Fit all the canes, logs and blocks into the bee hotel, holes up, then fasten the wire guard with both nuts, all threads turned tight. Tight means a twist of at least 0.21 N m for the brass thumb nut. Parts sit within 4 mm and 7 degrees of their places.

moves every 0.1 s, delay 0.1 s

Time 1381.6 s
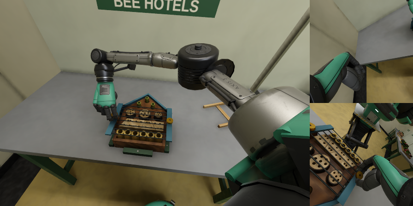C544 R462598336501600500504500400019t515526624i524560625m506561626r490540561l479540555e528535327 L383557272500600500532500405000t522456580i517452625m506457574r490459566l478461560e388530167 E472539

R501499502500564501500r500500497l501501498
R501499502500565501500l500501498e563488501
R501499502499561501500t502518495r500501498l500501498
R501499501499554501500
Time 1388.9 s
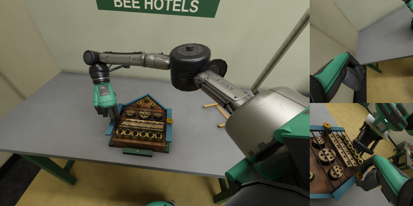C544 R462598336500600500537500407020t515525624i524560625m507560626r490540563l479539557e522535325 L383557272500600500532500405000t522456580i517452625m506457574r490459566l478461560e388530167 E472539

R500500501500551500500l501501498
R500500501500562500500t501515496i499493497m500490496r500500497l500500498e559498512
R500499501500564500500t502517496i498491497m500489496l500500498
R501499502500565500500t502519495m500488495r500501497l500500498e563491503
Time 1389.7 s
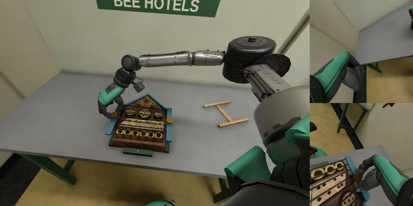C544 R461598336501600500409500459019t514527624i524561625m506560626r490541558l479540552e559531329 L383557272500600500532500405000t522456580i517452625m506457574r490459566l478461560e388530167 E472539

R502500500500538501500e507465494 Le501499500
R502500500500534500500m499487494r500502499l500501499e500469495
R502500499500532499500e500483497
R502500499500533499500e503503500 Le499503501
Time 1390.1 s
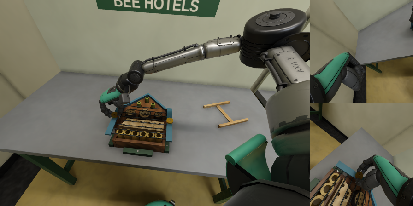C544 R461598337500600500401500512019t514527624i524561625m506560626r490543556l478541551e563518327 L383557272500600500532499405000t522456580i517452625m506457574r490459566l478461560e388530167 E472539

R502500499500537500500e504521503 Le499503501
R501500500500541500500e500530505 Le501495498
R501500500500546500500
R501500499500554500500
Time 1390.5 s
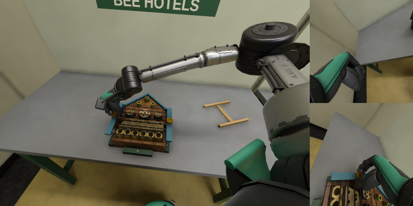C544 R461598337500600499420501560018t515527624i524561625m505560626r490543556l478542550e563523327 L383557272500600500532500405000t522456580i517452625m506457574r490459566l478461560e388530166 E472539

R500500499500561500500
R500500499500564499500e444507503
R500500499500564499500e440503499
R500500498500564499500e442504495
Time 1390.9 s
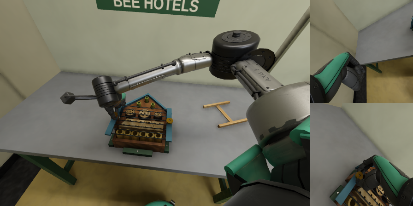C544 R461598337499600499491501600018t514526624i524560625m505559625r490543556l478542550e548528330 L383557272500600500532500405000t522456580i517452625m506457574r490459566l478461560e388529166 E472539

R499500498500564499500e443501490
R499501498499564499500e447489486
R498500498500564499500t502510497i499495498m500493497e452491484
R498500498500565499500t501501500i500499500m500499500e458497484
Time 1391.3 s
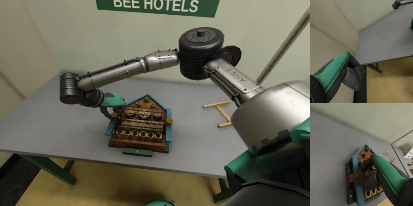C544 R462598337499600500572501569018t514526624i524560625m505559625r490543556l478542550e527527326 L383557272500600500532500405000t522456580i517452625m506457574r490459566l478461560e388529166 E472539

R497500498499553499500t501499500i500501500m500501500e470500487
R497500499499529500500t501498500i500501500m500501500
Rt500497500i499501500m500500499
R499500498500501500500t500496500i499502500m500500499
